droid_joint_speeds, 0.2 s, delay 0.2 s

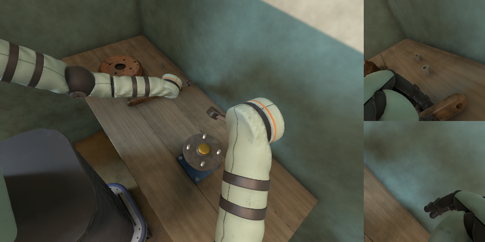R joints 40 35 -22 106 64 -112 74, 540 -202 224, 0 0 -100, 100 0 0, 81, tips 13 -10 103, 18 89 104, 3 90 105. L joints 47 2 -16 42 -6 -89 146, 617 208 21, 38 2 -93, -16 -98 -9, 7, tips 13 -28 104, 17 -47 106, 1 -48 105. Torso joints 298. Base. Camera 234 -257 632, 41 40 -82, 78 -61 10

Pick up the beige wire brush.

[0.00, 0.00, 0.00, -0.01, 0.00, 0.00, 0.00, 0.00, 0.000, 0.000, 0.000, 0.000, 0.000, 0.000, 0.000, 0.000, 0.000, -0.18, -0.20, 0.06, 0.34, 0.00, -0.24, 0.04, 1.00, 0.000, 0.000, 0.000, 0.000, 0.000, 0.000, 0.000, 0.000, 0.000, 0.000, 0.000, 0.000, 0.00]
